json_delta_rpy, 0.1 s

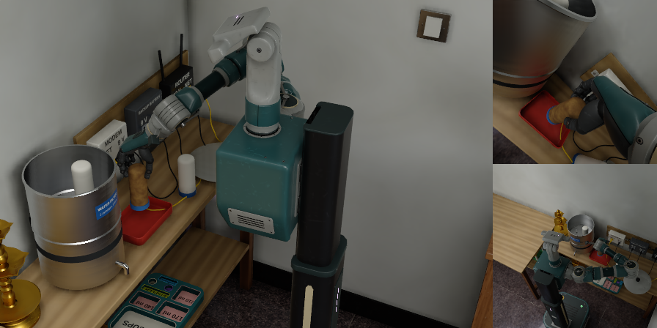R 465 -160 183, 0 0 -100, 99 16 0, 42, tips 15 18 124, 21 74 126, 4 76 126, -13 70 122, -28 71 109. Base. Camera -392 1258 1331, 29 -77 -56, -93 -36 1

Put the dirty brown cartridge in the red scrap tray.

{"arm": {"grip": 0.28}}
